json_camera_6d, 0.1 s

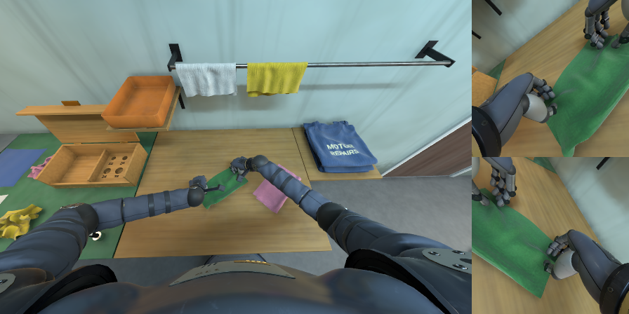R 6 89 843, -5 59 81, -71 -59 39, 16, tips 16 36 121, 21 65 124, 4 70 124, -13 68 122, -28 69 110. L -155 163 790, 3 55 83, 24 81 -54, 15, tips 16 -36 121, 21 -64 124, 4 -68 124, -13 -66 122, -28 -68 109. Base. Head -3 54. Camera 1554, 0 -58 -81
{"right": {"position": [0.006, 0.089, 0.843], "rotation": [-0.704, 0.551, -0.448, -0.708, -0.592, 0.386], "gripper": 0.016, "thumb": [0.016, 0.036, 0.121], "index": [0.021, 0.065, 0.124], "middle": [0.004, 0.070, 0.124], "ring": [-0.013, 0.068, 0.122], "little": [-0.028, 0.069, 0.110]}, "left": {"position": [-0.155, 0.163, 0.790], "rotation": [0.970, -0.218, 0.108, 0.241, 0.806, -0.541], "gripper": 0.015, "thumb": [0.016, -0.036, 0.121], "index": [0.021, -0.064, 0.124], "middle": [0.004, -0.068, 0.124], "ring": [-0.013, -0.066, 0.122], "little": [-0.028, -0.068, 0.109]}, "base": [0.000, 0.000, 0.000], "head": [-0.049, 0.951]}

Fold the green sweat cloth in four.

{"right": {"position": [0.008, 0.090, 0.842], "rotation": [-0.705, 0.551, -0.448, -0.708, -0.592, 0.385], "gripper": 0.009, "thumb": [0.016, 0.039, 0.120], "index": [0.021, 0.063, 0.123], "middle": [0.004, 0.067, 0.124], "ring": [-0.013, 0.065, 0.122], "little": [-0.028, 0.067, 0.110]}, "left": {"position": [-0.155, 0.164, 0.789], "rotation": [0.970, -0.218, 0.108, 0.241, 0.806, -0.541], "gripper": 0.008, "thumb": [0.016, -0.040, 0.120], "index": [0.021, -0.060, 0.124], "middle": [0.004, -0.065, 0.124], "ring": [-0.013, -0.064, 0.122], "little": [-0.028, -0.066, 0.109]}, "base": [0.000, 0.000, 0.000], "head": [-0.048, 0.951]}
